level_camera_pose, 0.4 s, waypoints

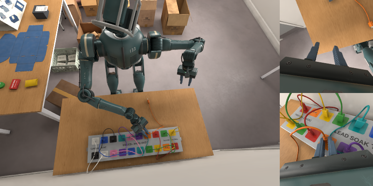R 91 981 121, 57 61 -54, -69 0 -72, 11. L 337 790 431, 16 93 -33, -85 30 44, 42. Base. Camera 1045, 4 91 41, 100 -4 0
R523745280557561446431500428011 L584697358516593467415530544042 B500500500

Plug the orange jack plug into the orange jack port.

R522743280557562446431501428000
